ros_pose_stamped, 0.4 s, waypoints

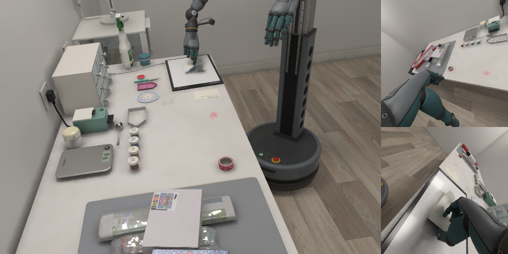R 275 -382 767, 8 -11 -99, 75 66 -1, 21, tips 15 22 124, 15 72 125, 6 44 74, -10 40 66, -21 39 60. L 478 149 1049, 0 0 -100, -100 0 0, 96, tips 15 12 123, 21 -106 124, 4 -106 125, -13 -107 122, -28 -104 102. Camera 1471 609 1459, -61 -54 -58, -61 78 -9
right_pose: {position: {x: 0.2747, y: -0.3818, z: 0.7672}, orientation: {x: 0.411, y: 0.909, z: -0.034, w: 0.058}}
right_gripper: {position: 0.0213}
right_thumb: {thumb_x: 0.0149, thumb_y: 0.0215, thumb_z: 0.1240}
right_index: {index_x: 0.0149, index_y: 0.0719, index_z: 0.1253}
right_middle: {middle_x: 0.0060, middle_y: 0.0437, middle_z: 0.0740}
right_ring: {ring_x: -0.0097, ring_y: 0.0404, ring_z: 0.0661}
right_little: {little_x: -0.0215, little_y: 0.0390, little_z: 0.0595}
left_pose: {position: {x: 0.4779, y: 0.1489, z: 1.0491}, orientation: {x: 0.708, y: -0.707, z: -0.001, w: 0.000}}
left_gripper: {position: 0.0960}
left_thumb: {thumb_x: 0.0151, thumb_y: 0.0120, thumb_z: 0.1231}
left_index: {index_x: 0.0211, index_y: -0.1057, index_z: 0.1242}
left_middle: {middle_x: 0.0040, middle_y: -0.1062, middle_z: 0.1253}
left_ring: {ring_x: -0.0125, ring_y: -0.1069, ring_z: 0.1215}
left_little: {little_x: -0.0281, little_y: -0.1044, little_z: 0.1022}

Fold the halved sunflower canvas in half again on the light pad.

right_pose: {position: {x: 0.2753, y: -0.3811, z: 0.7635}, orientation: {x: 0.411, y: 0.909, z: -0.038, w: 0.056}}
right_gripper: {position: 0.0210}
right_thumb: {thumb_x: 0.0148, thumb_y: 0.0218, thumb_z: 0.1241}
right_index: {index_x: 0.0152, index_y: 0.0714, index_z: 0.1254}
right_middle: {middle_x: 0.0059, middle_y: 0.0438, middle_z: 0.0748}
right_ring: {ring_x: -0.0096, ring_y: 0.0405, ring_z: 0.0661}
right_little: {little_x: -0.0212, little_y: 0.0384, little_z: 0.0596}
left_pose: {position: {x: 0.4779, y: 0.1488, z: 1.0491}, orientation: {x: 0.708, y: -0.707, z: -0.001, w: 0.001}}
